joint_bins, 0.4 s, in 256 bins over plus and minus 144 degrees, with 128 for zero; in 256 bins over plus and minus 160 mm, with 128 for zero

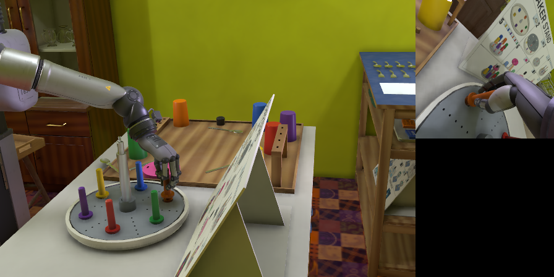R joints 111 42 47 85 -113 -53 81, 617 -249 867, 0 -5 -100, 90 -44 2, 10, tips 12 28 104, 17 52 105, 2 51 105, -8 34 55. Torso joints 723. Base. Camera 944 -1129 1336, -23 90 -37, 97 23 -4

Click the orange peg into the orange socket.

126 128 128 127 127 131 129 0 127 125 129 128 126 129 129 128 129 128 128 128 128 128 128 128
